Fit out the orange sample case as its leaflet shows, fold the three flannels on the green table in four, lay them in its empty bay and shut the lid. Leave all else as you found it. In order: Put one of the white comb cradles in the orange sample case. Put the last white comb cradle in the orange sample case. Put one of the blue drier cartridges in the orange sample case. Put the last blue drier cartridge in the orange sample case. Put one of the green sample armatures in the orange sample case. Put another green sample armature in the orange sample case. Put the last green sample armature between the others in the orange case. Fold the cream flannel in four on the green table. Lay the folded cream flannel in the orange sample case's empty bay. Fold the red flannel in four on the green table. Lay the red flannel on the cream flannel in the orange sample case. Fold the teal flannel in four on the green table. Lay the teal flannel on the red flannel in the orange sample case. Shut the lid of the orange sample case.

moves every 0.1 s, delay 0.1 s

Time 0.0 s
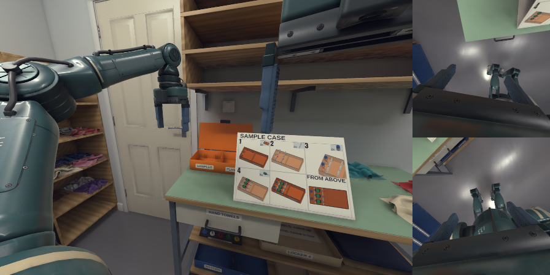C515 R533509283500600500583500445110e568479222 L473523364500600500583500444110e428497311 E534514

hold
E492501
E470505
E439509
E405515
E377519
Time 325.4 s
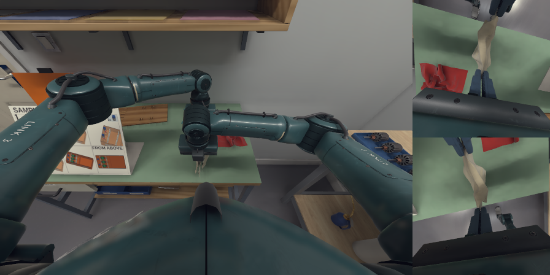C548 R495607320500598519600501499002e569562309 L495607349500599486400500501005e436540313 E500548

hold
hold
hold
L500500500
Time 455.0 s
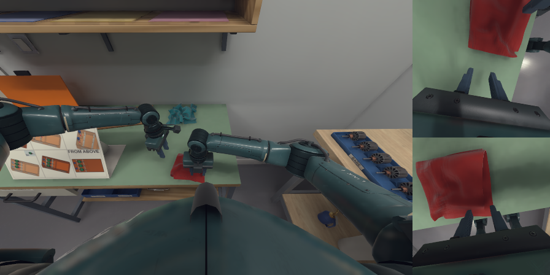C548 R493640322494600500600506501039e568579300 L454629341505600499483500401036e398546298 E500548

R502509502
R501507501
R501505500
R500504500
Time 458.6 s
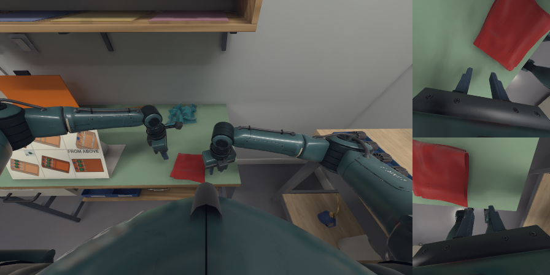C548 R512628319496600501594503534033e587571300 L456630339502600500526500403039e399546298 E500548

R524490496501486499503 L504501497500482501503
R523490496501486498500 L504501497500482501500
R525489497501486498500 L503501497500482501500
R531490495501485499500 L503502497500482501500
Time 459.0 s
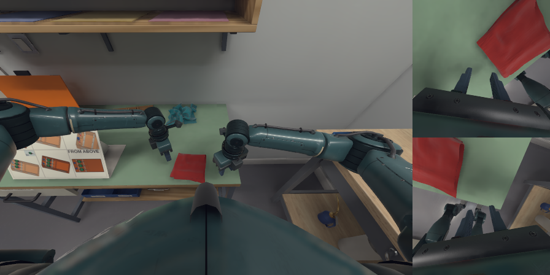C548 R523623317498600503584500554036e598565296 L457630338500600500553500415042e400547299 E500548

R538491493500484499500 L504504497501482501500
R542492493500483499500 L505504497501481501500e505502503
R542492493499483499503 L505504498501481501500e506500504
R542492493499483499500 L505504498501481501500
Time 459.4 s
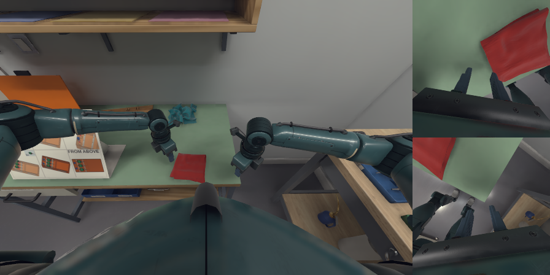C548 R537619315498600503571499570036e609561290 L459632337499600500571501430042e401548300 E500548

R542492493499483500500 L505504498501481501500
R542491493500483500500e528480468 L505504497501481501500
R542491493500483499500 L505504498501481501500
R542492493500483499500 L505505498501482501500
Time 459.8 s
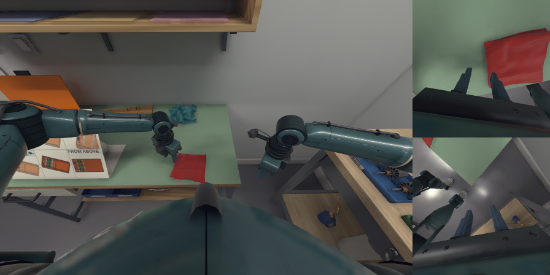C548 R556615311498600502549499587039e624551273 L461633336496600501589504455042e404549301 E500548

R543492492499483499500 L505505497501481501500
R542492493499483499500 L505504497501481501500
R542492493499483499503 L505504497501482501500
R543492493500482499500 L504504498501481501500e506502503
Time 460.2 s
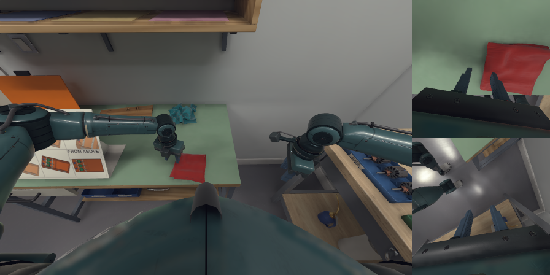C548 R574612308499600501526499596039e632545258 L463635335495600501598506481042e406551302 E500548

R540492493500484499500 L504504497500483501500
R525495496500490500500 L503502498500489501500
R509498499500496500500
hold
